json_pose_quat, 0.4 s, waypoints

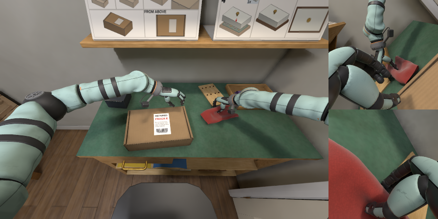R 564 -312 22, 0 0 -100, 89 45 0, 21, tips 13 18 105, 13 52 106, 3 51 105. L 496 -62 144, 2 -39 -92, -3 92 -39, 29, tips 12 -19 104, 18 -60 105, 3 -60 105. Base. Head 0 43. Camera 155 -1 537, 62 0 -79, 0 -100 0
{"right": {"position": [0.564, -0.312, 0.022], "rotation": [0.003, -0.525, -0.851, 0.000], "gripper": 0.021, "thumb": [0.013, 0.018, 0.105], "index": [0.013, 0.052, 0.106], "middle": [0.003, 0.051, 0.105]}, "left": {"position": [0.496, -0.062, 0.144], "rotation": [0.004, -0.018, 0.980, -0.199], "gripper": 0.029, "thumb": [0.012, -0.019, 0.104], "index": [0.018, -0.060, 0.105], "middle": [0.003, -0.060, 0.105]}, "base": [0.000, 0.000, 0.000], "head": [0.001, 0.751]}

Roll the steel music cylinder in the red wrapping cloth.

{"right": {"position": [0.561, -0.316, 0.040], "rotation": [0.003, -0.542, -0.840, -0.002], "gripper": 0.006, "thumb": [0.015, 0.047, 0.095], "index": [0.016, 0.032, 0.098], "middle": [0.004, 0.042, 0.101]}, "left": {"rotation": [0.005, -0.018, 0.980, -0.200], "thumb": [0.013, -0.019, 0.104], "index": [0.018, -0.059, 0.105]}, "head": [-0.001, 0.750]}
